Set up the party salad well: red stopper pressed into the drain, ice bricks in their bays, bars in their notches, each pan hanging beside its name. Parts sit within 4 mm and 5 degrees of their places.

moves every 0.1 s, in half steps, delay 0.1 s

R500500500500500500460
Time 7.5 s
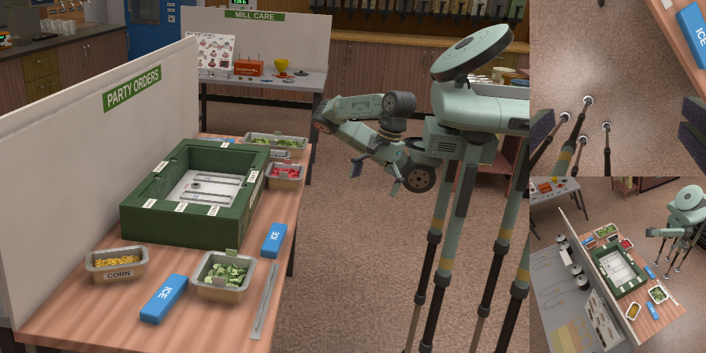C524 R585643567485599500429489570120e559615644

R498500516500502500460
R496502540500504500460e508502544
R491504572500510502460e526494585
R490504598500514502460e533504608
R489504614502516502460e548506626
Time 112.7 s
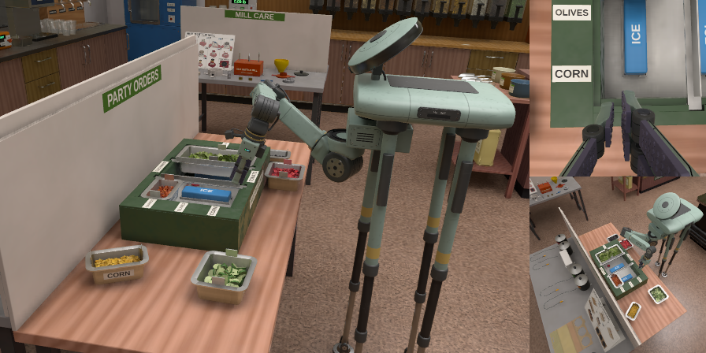C524 R487655595468594509517496598008e511610676

B482538500
B483534500
B485530500
B488526500
B491520500
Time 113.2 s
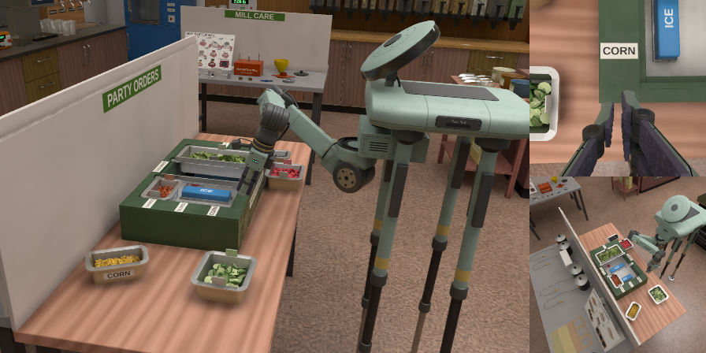C524 R493655577468594509517496598008e516610661

B493515500
B496508500
hold
hold
hold
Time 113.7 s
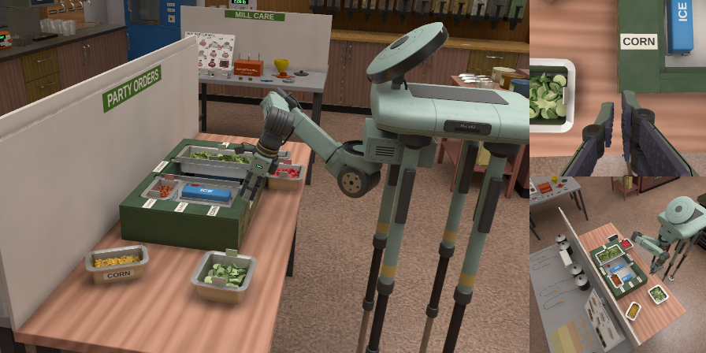C524 R495655570468594509517496598008e518610654

hold
hold
hold
R494504475500500500506e472520474
R488508448e455526447
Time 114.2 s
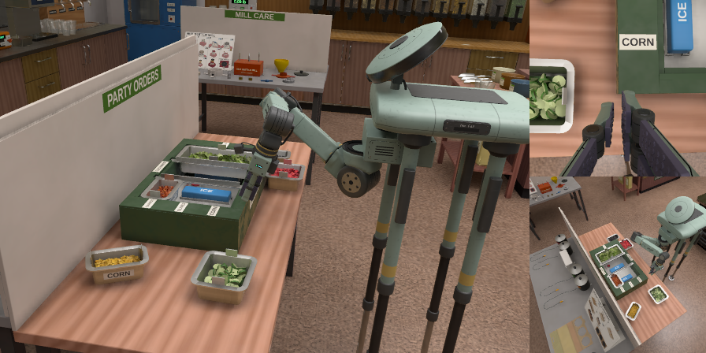C524 R495655569468594509517496598009e516611652

R478514414498500500500e455512419
R473516397e464498404
R473516385498500502500e469496392
R471520384497500504500e473502393
R471522384e480508392
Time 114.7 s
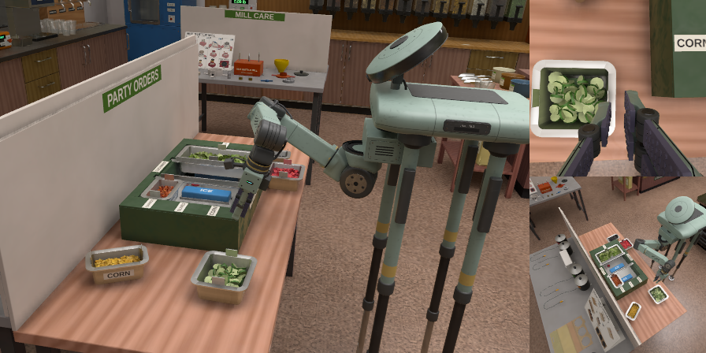C524 R489659546469595509518497598014e508613633

R473522385495502503500
R473526385
R472528391
R478530414
R484528443
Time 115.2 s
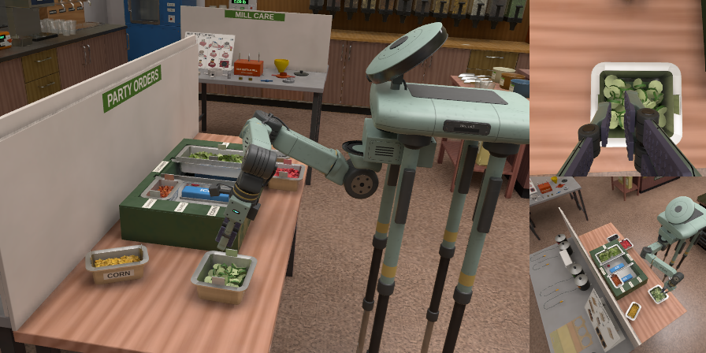C524 R481666516468594508519498598014e505617601

R492518473
R496508489
R500502498498500502500
R500500500
hold
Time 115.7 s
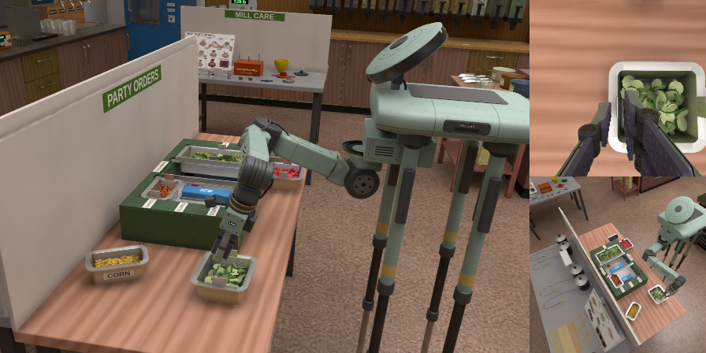C524 R480669512467594507519499598014e504619598

hold
hold
hold
R500500502
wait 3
R500516500
R500536500
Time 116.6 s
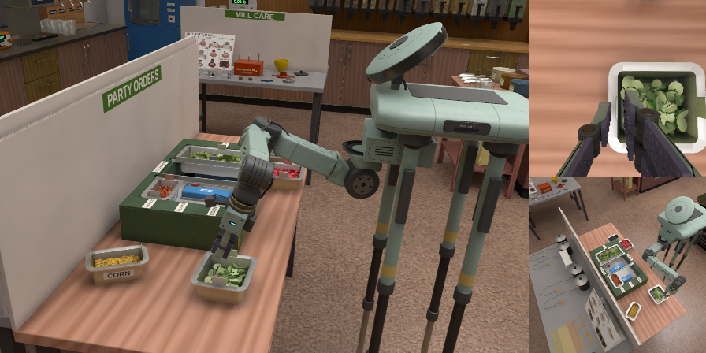C524 R480669512466594507519500598014e504619598

R498560500
R498572500
R500568500498498500500
R500552500
R500538502
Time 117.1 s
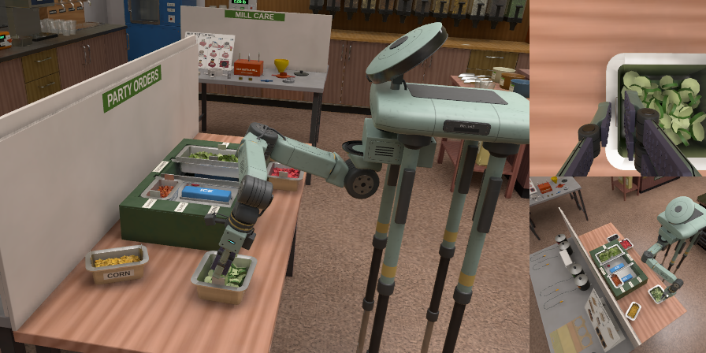C524 R480682512466594507519500598014e502625599

R500524500
R500512500
hold
hold
R500504500500500500486
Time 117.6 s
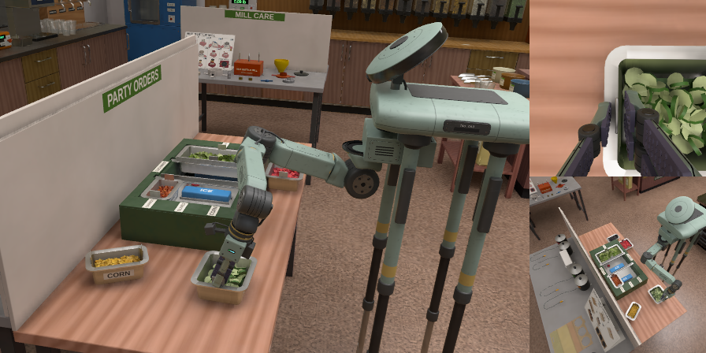C524 R480688513466594506518500598014e501627599

hold
hold
hold
hold
hold
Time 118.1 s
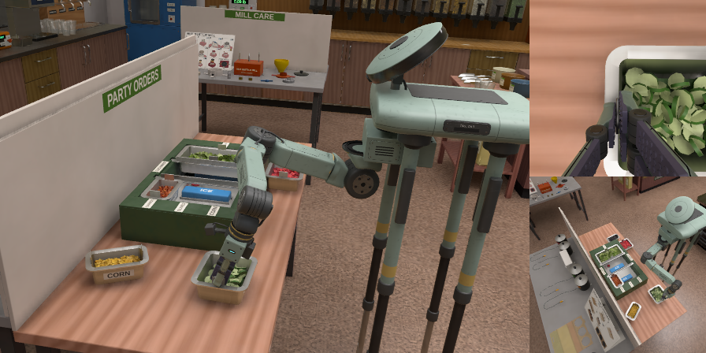C524 R480688513466594506518501598003e501627599

hold
hold
hold
hold
R500486500
R500466502
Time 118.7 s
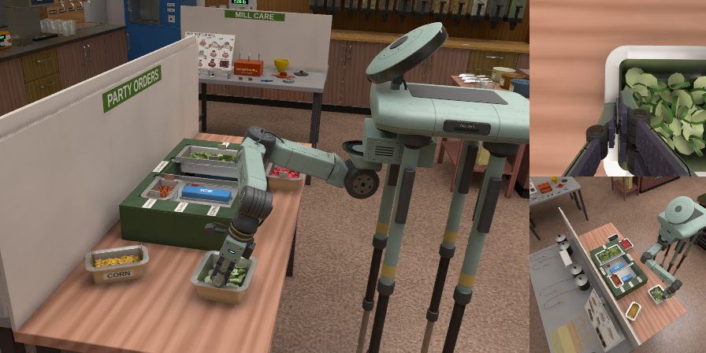C524 R480688513466594506518501598002e501627599

R497438508
R496418516
R492406527502500500500
R486400540
R479404558e511464546
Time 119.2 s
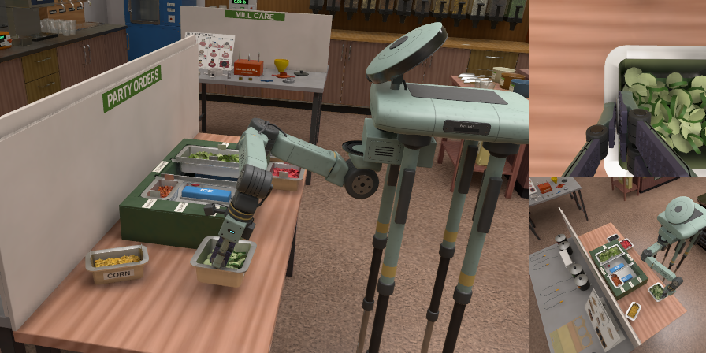C524 R479670517466594505518501598002e504618604

R475416571
R469430584
R470442591504500499500e500502569
R468454596e497514572
R465464602e505508578
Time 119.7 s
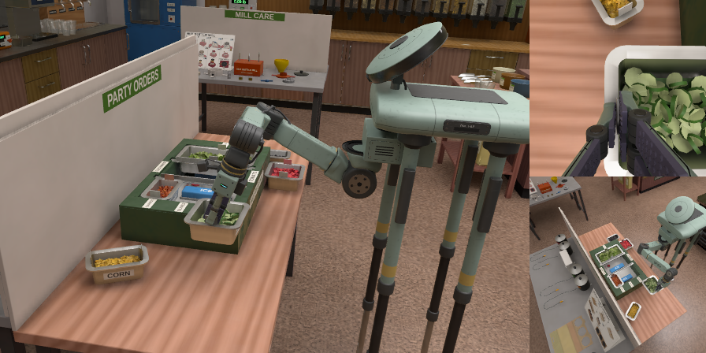C524 R472651536466594506518500598002e505615622

R462472606502500500500
R466478604502498500500
R464486606
R464492608504500499500
R462494610
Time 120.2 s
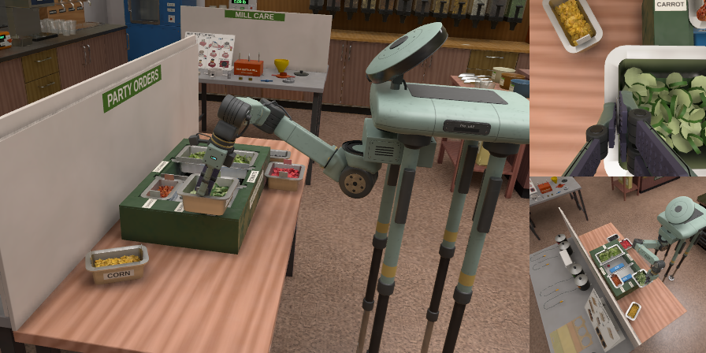C524 R462646564466594506517500599002e510616644

R464496606
R464498608502500500500
R464500608
R464500606504500501500
R462498608504500501500
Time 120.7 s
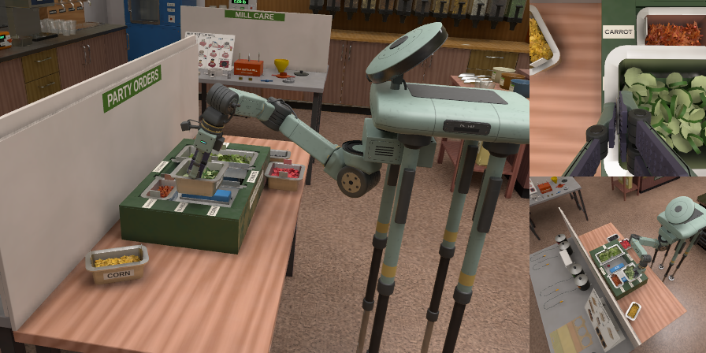C524 R453646591467594507517499599002e517620662

R464498608
R464500608
R464502610502500500500
R464504608
R464506608504500499500
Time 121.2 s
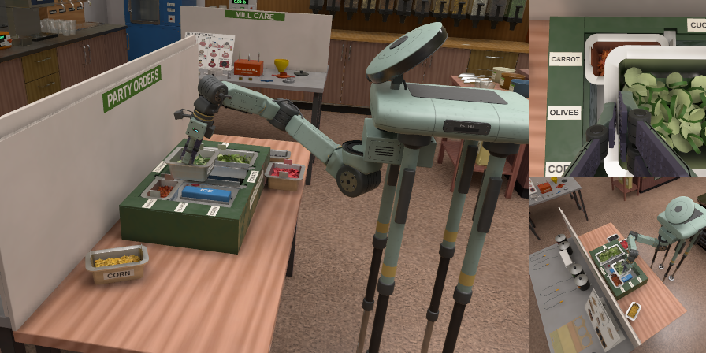C524 R444646616466594507516498599002e523623671

R464506604
R468508596
R472510583
R479514562
R488514541502500500500
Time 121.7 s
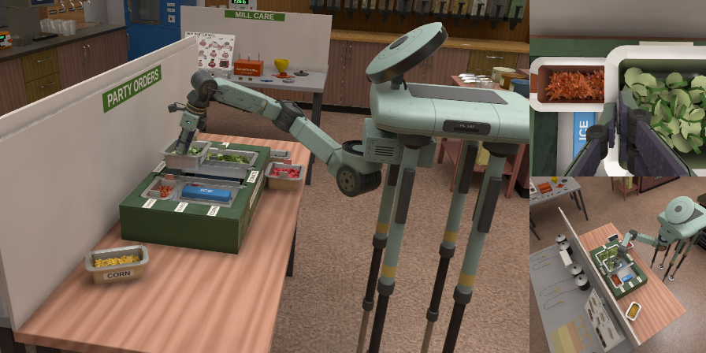C524 R435649643467594508516497599002e528628678

R495510519
hold
R500498498
hold
R500498500502500500500
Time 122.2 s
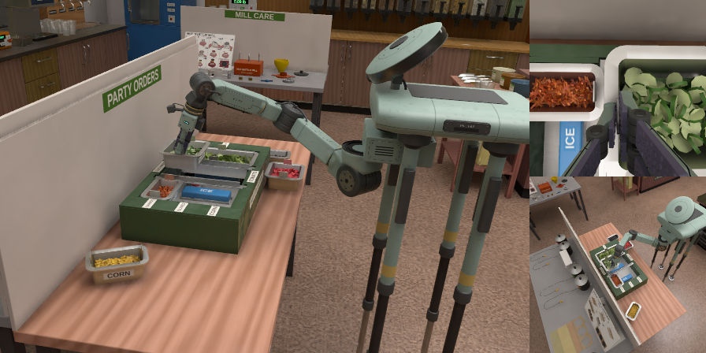C524 R434651647467594508516497599002e529629679

hold
R500508498
R503526496500500500500
R502544498496500501500
R502554500494500501500
R502554502494500501500
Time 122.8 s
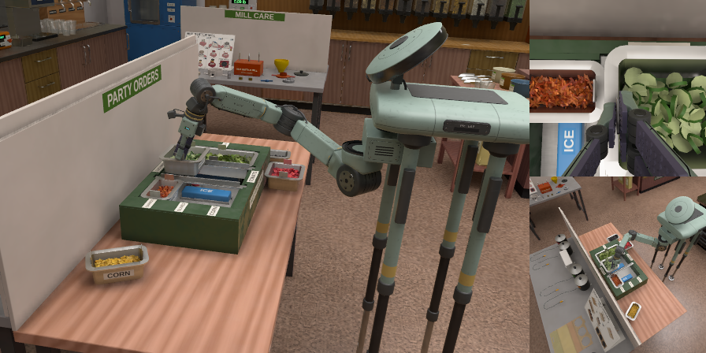C524 R434659646466594506516500599002e530634682

R500550500
R502540502498500500500
R501524504
R501518506502502500500
R502518502506500499500
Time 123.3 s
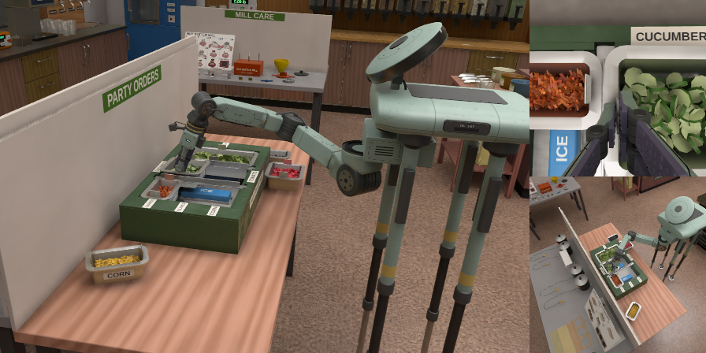C524 R434668647466594503516502599002e531639685

R502522500508500499500
R500520498510500498500
R500514498508500499500
hold
hold
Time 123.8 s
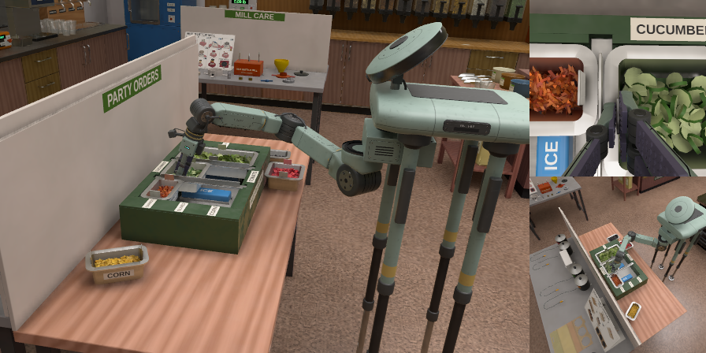C524 R434673647467594509516496599002e531640685

R500498500502500500500
hold
R500500500500500500510
R500500500500500500503
hold
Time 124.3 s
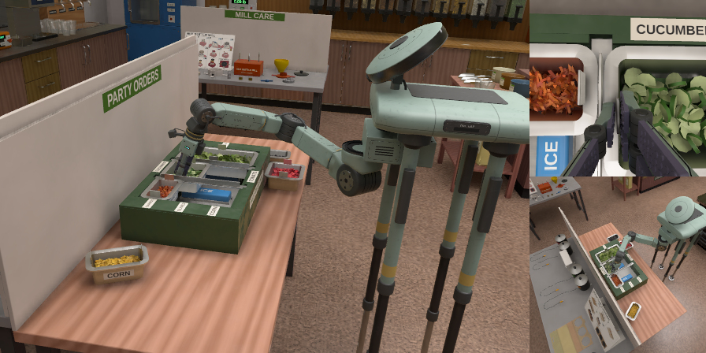C524 R434673647467594509516497599012e531640685

hold
hold
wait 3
R500482500
R500462500
R504440501
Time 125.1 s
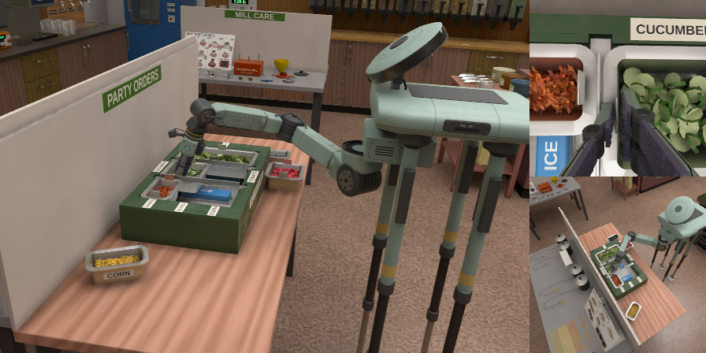C524 R434672647467594509516496599008e530639684

R511434506500500500506e503474494
R538442518
R564460532
R587476543
R598482549498500498500
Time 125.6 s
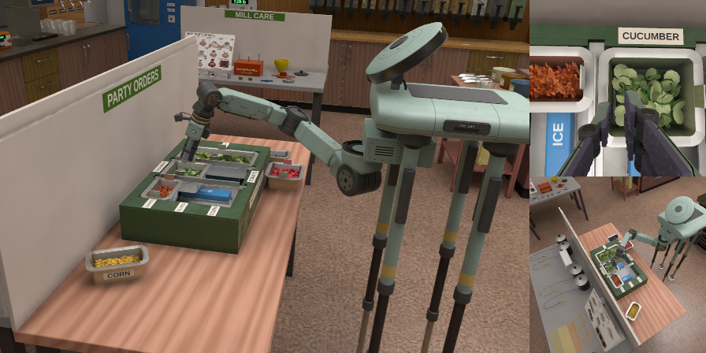C524 R443657651466594509516496599014e539633689

R604490552
R602494551e603490541
R602498549498500498500e610490536
R604498550496500497500
R606500550
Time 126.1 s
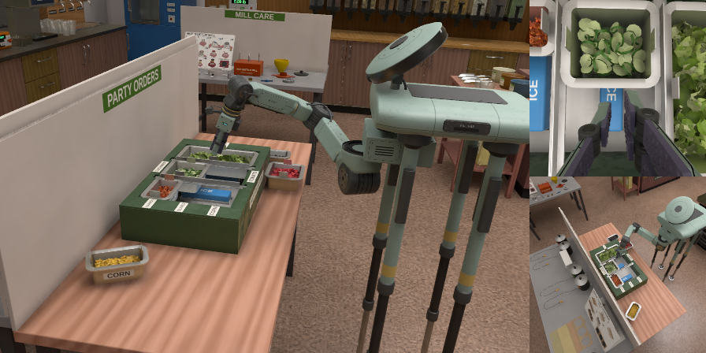C524 R467655663467594508516497599014e560632698

R606502550e619498516
R606502550499500496500e622496508
R604504550
R606508552496500497500
R604510552e623512486
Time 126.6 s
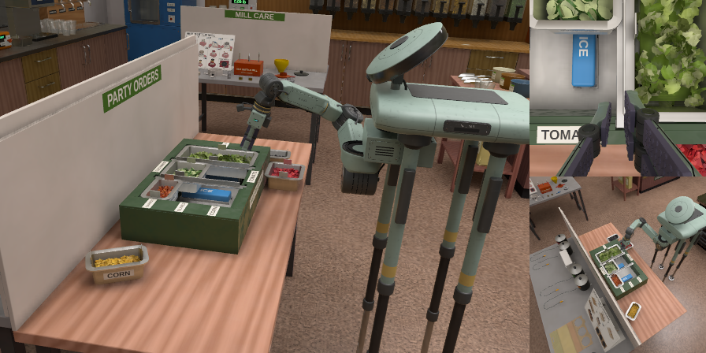C524 R496655677468595507516498599014e595637702

R604516550498500498500e625512478
R602522547
R596534547498500498500
R585542541498502498500e587542470
R558548529e573520468
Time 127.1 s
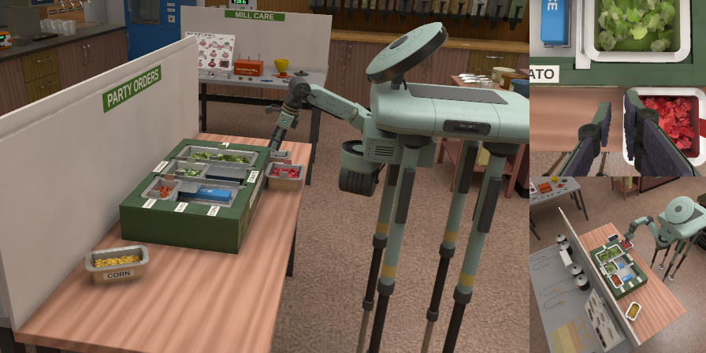C524 R519660688468595505516500599014e618643697

R534546515498500498500e550508475
R513530506
R504512503
hold
hold
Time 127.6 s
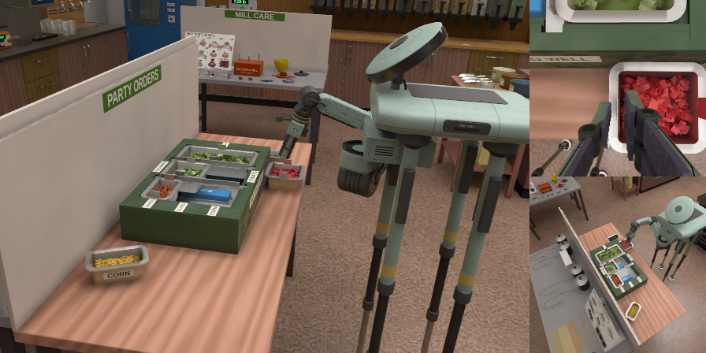C524 R528669692469595504516501599014e629647693

R500516500
R502536498
R502560498
R502572498502500500500
R502566500
